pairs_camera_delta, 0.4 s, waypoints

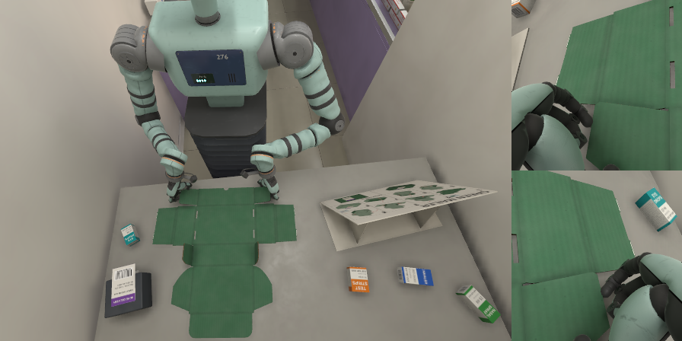R -292 96 947, 28 32 91, -72 70 -3, 28, tips 13 10 91, 13 65 90, 5 37 63. L 43 85 939, -21 33 92, -69 -71 9, 28, tips 13 -10 91, 13 -65 90, 5 -36 63. Base. Camera 1713, -4 -43 -90

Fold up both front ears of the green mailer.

R: position x=-16 y=+9 z=+19 rotation rx=+0.3 ry=+3.6 rz=-2.1 grip=+1 thumb thumb_x=+0 thumb_y=+0 thumb_z=+0 index index_x=+0 index_y=+2 index_z=+1 middle middle_x=-1 middle_y=+0 middle_z=+0 | L: position x=+17 y=+10 z=+18 rotation rx=+1.2 ry=-4.3 rz=-1.1 grip=+1 thumb thumb_x=+0 thumb_y=+0 thumb_z=+0 index index_x=+0 index_y=-3 index_z=+1 middle middle_x=-1 middle_y=-1 middle_z=+0 | base forward=+0 left=+0 turn_left=+0.0
